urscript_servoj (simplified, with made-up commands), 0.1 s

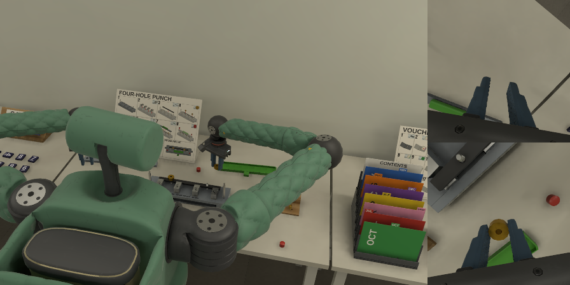R joints 90 35 -104 97 -92 75 -91, 803 -108 90, 0 1 -100, 44 90 1, 27. L joints 102 74 -110 125 87 -81 71, 603 393 172, 0 -1 -100, -34 94 -1, 26. Torso joints 669. Base. Camera -670 -395 1296, 79 16 -59, 21 -98 2
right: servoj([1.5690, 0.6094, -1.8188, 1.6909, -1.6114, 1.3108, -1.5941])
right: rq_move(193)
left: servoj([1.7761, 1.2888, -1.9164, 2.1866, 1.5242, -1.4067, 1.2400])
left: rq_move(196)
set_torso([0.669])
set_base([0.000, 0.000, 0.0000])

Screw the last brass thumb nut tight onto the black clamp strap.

right: servoj([1.6012, 0.6388, -1.8425, 1.8360, -1.6140, 1.3184, -1.7859])
right: rq_move(254)
left: servoj([1.7791, 1.2891, -1.9144, 2.1866, 1.5277, -1.4107, 1.2390])
set_torso([0.667])
set_base([0.000, 0.000, 0.0003])
